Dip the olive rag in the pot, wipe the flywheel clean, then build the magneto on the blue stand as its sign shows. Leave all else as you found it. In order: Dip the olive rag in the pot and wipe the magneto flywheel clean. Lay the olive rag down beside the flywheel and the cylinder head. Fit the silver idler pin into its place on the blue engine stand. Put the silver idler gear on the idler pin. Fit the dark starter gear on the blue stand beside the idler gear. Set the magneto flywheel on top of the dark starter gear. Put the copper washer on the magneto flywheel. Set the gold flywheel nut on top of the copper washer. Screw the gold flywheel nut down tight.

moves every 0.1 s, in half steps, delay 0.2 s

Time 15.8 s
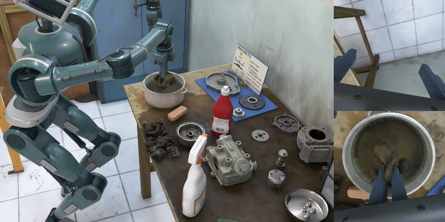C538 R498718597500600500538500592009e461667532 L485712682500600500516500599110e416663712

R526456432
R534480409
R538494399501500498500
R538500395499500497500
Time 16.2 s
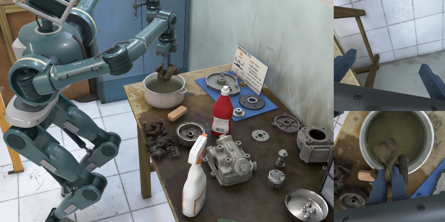C538 R502705587500600500538500592009e459660527 L485712682500600500516500599110e416663712

R539500393
R540500396
R540500396
R540500396499502497500
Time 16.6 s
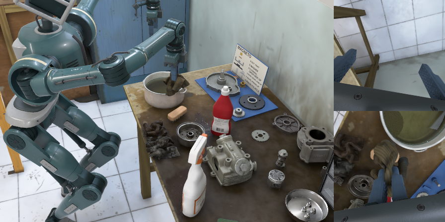C538 R510705564501600500538499593009e458661512 L485712682500600500516500599110e416663712

R540500396
R540502396499500497500
R538512399
R530540425
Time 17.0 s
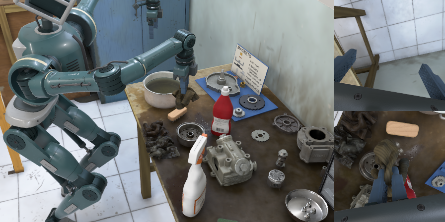C538 R519705541502600500538499592009e456662501 L485712682500600500516500599110e416663712

R520568454
R508570479
R501552494501500498500
R499526502
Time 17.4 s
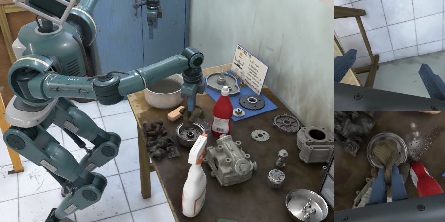C538 R524716527503600500538499592009e455667495 L485712682500600500516500599110e416663712

hold
hold
R500498500
hold
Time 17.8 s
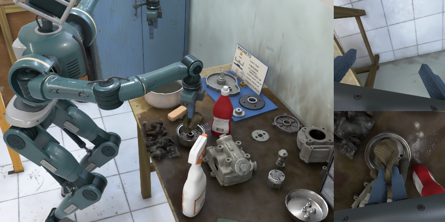C538 R524721527503600500538499593009e455671493 L485712682500600500516500599110e416663712

hold
hold
hold
hold
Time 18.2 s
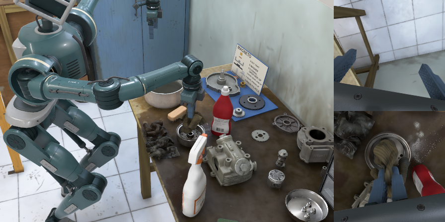C538 R524721527503600500538499593009e455671493 L485712682500600500516500599110e416663712

hold
hold
hold
hold
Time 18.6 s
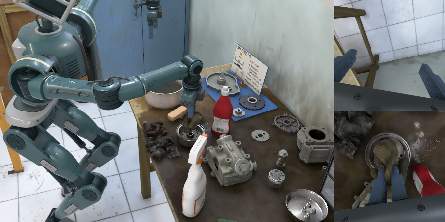C538 R524721527503600500538499593009e455671493 L485712682500600500516500599110e416663712

hold
hold
hold
hold
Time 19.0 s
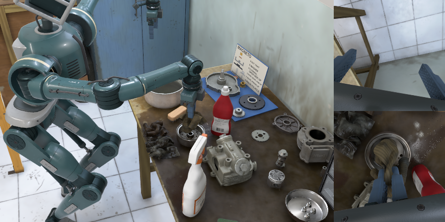C538 R524721527503600500538499593009e455671493 L485712682500600500516500599110e416663712

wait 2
R516520493503500490500e497506489
R531542486507500481500e494518478
R535556483508500479500e490528473
R529556487508500482500
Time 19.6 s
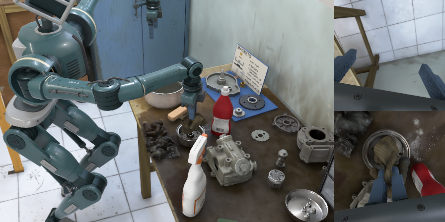C538 R526724526508600501538496593009e455671493 L485712683500600500516500599110e416663712

R517548494
R508540502503502495500
R499524530
R491508555
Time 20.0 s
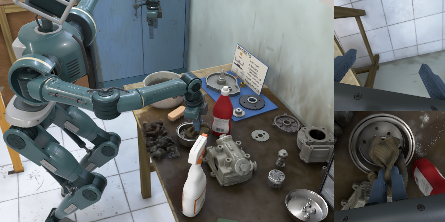C538 R531735523517598505537489592009e453677489 L485712682500600500516500599110e416663712

R470500556
R447500539
R436500507
R440500479
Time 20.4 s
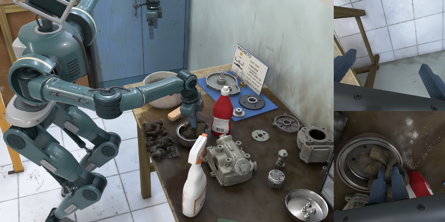C538 R527737533518598504538489592009e454678490 L485712682500600500516500599110e416663712

R460500454
R485502438
R517502438
R544500452
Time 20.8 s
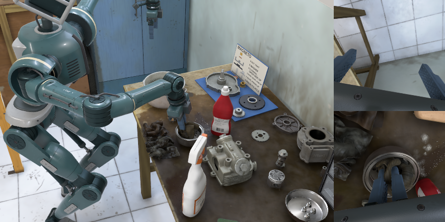C538 R516737527519598505537489592009e448677480 L485712682500600500516500599110e416663712

R561500482
R566498510
R551500539
R529500558
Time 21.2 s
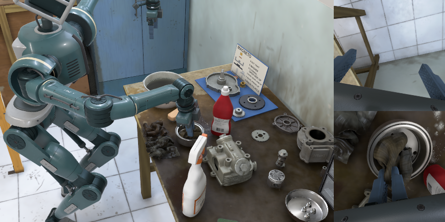C538 R526737520517598505537489592009e449678481 L485712682500600500516500599110e416663712

R495500564
R465500556
R445500531
R435500504e474488453
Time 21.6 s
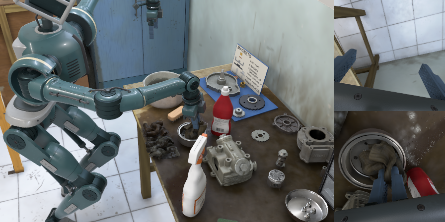C538 R529737531518598504538489592009e455679491 L485712682500600500516500599110e416663712

R443500471
R461500447
R493502436
R524502440502500501500
